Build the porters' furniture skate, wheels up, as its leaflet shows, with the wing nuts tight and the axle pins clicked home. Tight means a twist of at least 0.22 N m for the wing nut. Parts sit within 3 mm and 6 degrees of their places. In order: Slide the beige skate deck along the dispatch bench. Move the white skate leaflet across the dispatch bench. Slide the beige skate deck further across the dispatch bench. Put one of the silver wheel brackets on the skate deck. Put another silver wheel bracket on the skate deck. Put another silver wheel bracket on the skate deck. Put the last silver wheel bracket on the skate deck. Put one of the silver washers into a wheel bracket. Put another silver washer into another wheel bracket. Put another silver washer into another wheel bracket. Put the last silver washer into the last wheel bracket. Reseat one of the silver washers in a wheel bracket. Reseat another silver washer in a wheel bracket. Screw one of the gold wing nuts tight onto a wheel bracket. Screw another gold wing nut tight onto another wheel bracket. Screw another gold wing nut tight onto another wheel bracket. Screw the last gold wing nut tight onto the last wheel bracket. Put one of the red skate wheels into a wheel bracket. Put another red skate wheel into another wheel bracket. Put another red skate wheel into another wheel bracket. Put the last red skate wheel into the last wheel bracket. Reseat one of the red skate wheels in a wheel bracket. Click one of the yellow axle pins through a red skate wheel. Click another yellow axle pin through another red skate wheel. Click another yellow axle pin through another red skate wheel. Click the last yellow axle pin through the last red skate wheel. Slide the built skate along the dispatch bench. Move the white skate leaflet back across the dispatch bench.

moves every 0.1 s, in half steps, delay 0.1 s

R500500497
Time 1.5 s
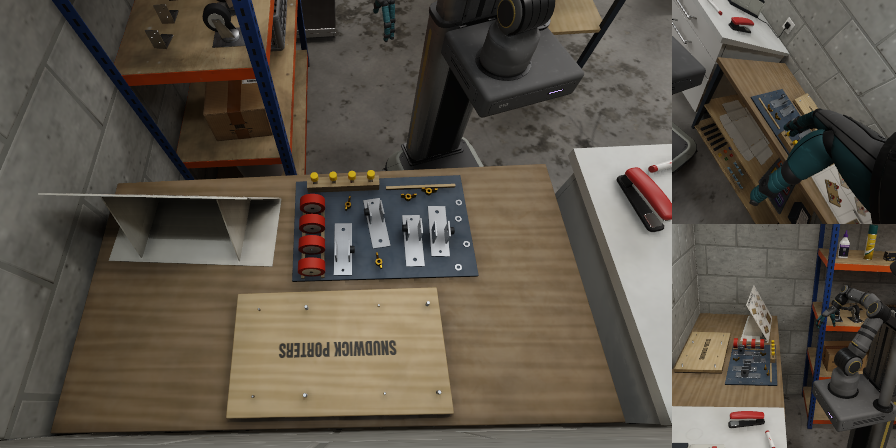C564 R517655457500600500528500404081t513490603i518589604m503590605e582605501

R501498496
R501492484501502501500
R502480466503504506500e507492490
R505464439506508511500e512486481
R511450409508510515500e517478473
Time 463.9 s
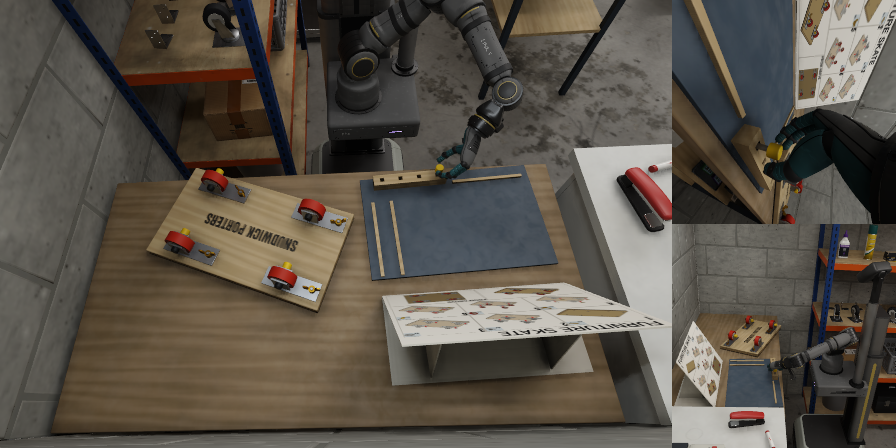C564 R554706389430571506492500400028t513518605i520559605m505559606e553652481

Rt500506500i500495500m500494500
Rt500505499i500495500m500494499
Rt500505499i500495500m500494499
Rt500501500i500495500m500499500
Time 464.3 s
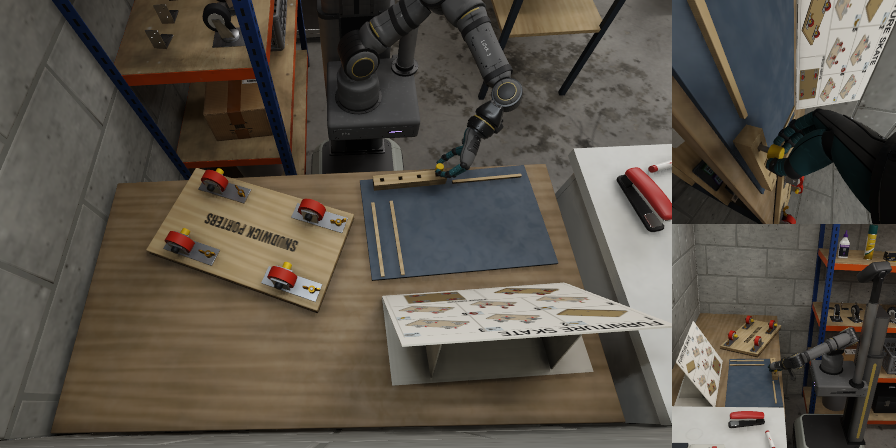C564 R554706389430571506492500400016t513524605i520553606m505552605e553652481

Rt500503499i500499499m500499499
Rt500508498i499498499m500497499
Rt501512496i499496498m500495497
Rm500495498
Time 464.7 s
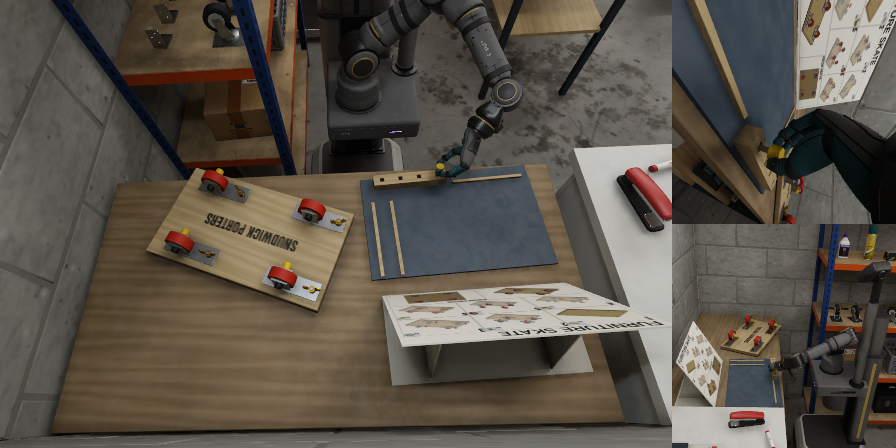C564 R554706389430571506492500400015t513525604i520553605m505551605e553652481

Ri499494498
Rt500510498m500494498
hold
R498496499
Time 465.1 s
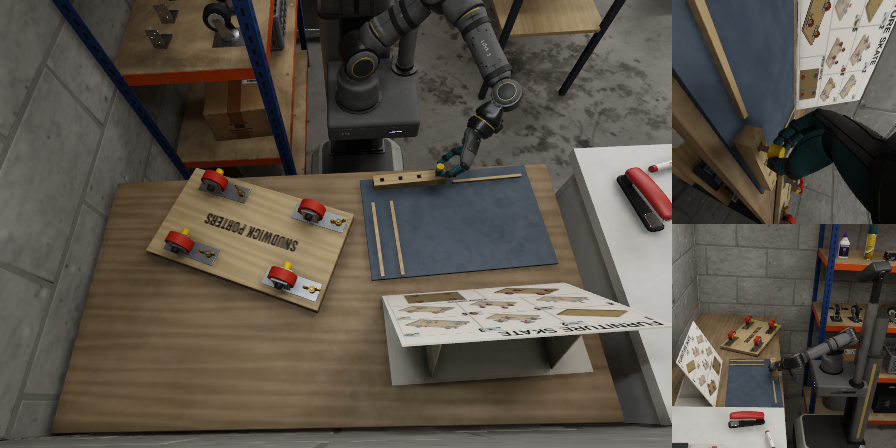C564 R554706389430571506492500400014t513525604i520553605m506551605e553652481

R498480499t500509498i500496499m499496498
R496460498500502500500t500508497
R486444497499510493500t500507498
R470438493498522483500i499497499m500496499
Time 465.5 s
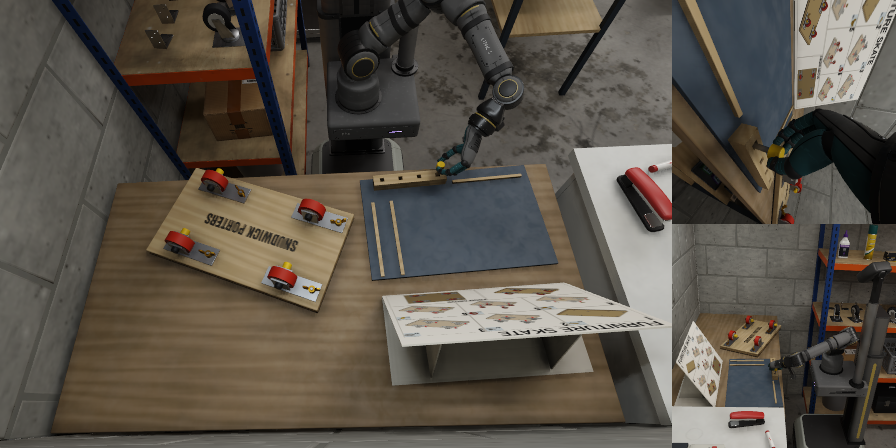C564 R554703389430571506492500400014t513525604i520553605m505551605e553652481

R440450489495542466500m500497499
R413468486492562451500e468468470
R390482485489578440500t501506499
R380490487484586435500
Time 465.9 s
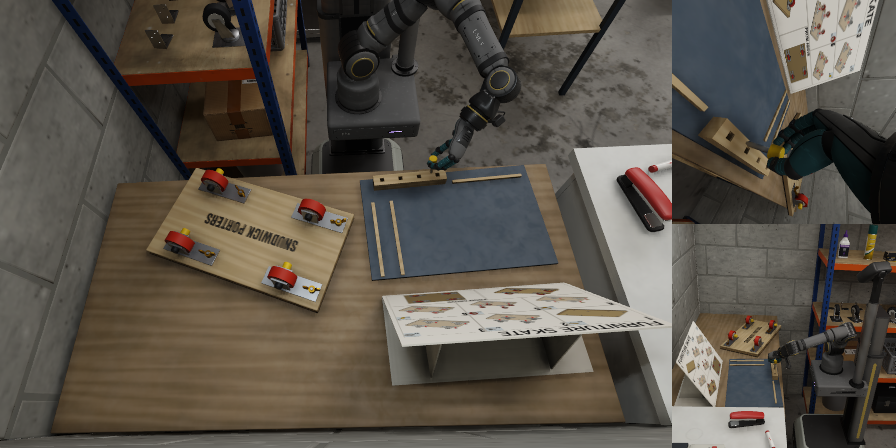C564 R544697388450585520465501406015t513525604i520553605m505551605e547646477

R375494488478590434500
R374496490472590438500
R373498492464590440500
R374498495456590445500
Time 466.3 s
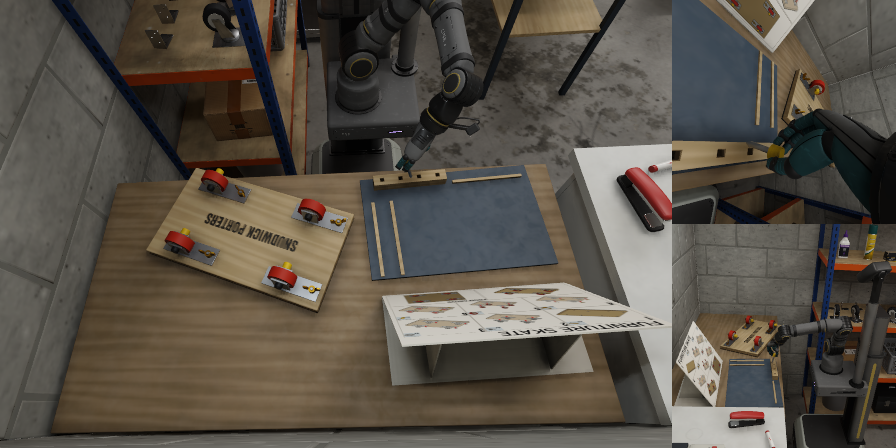C564 R529696386487596523432508427015t513525605i520553605m505551605e542642474

R378500496449588451500
R378500499444588457500
R381502498440588464500
R383502499436590471500
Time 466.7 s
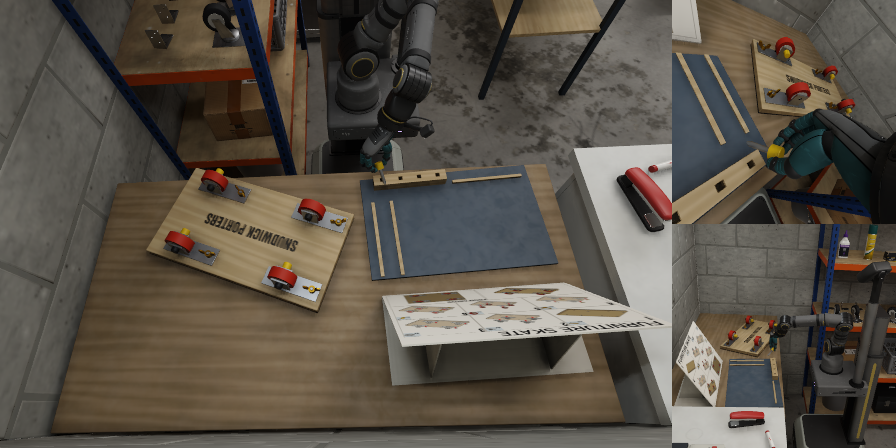C564 R512696385518598495409515462015t513525605i520553605m505551605e537639476

R385502500432590478500
R389504500431590486500
R392516499429590492500
R395530497431586498500
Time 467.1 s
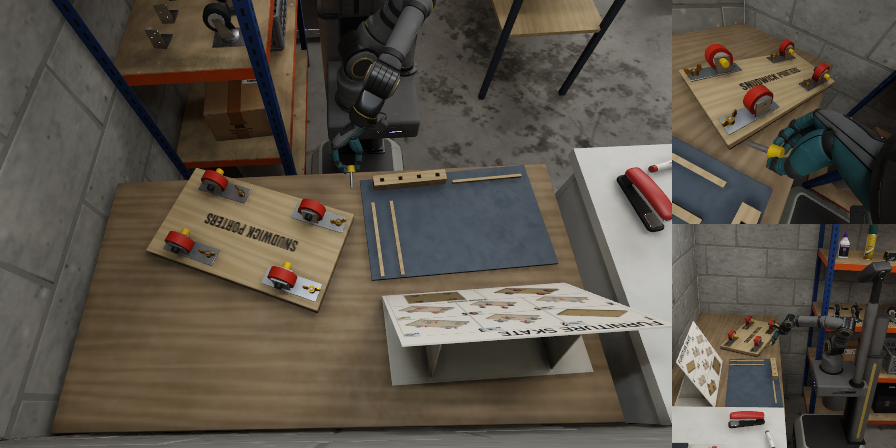C564 R492697384514585449402521506015t513525605i520553605m505551605e545644478

R413552486445570501500
R432562475462550503500
R458554478480528503500
hold
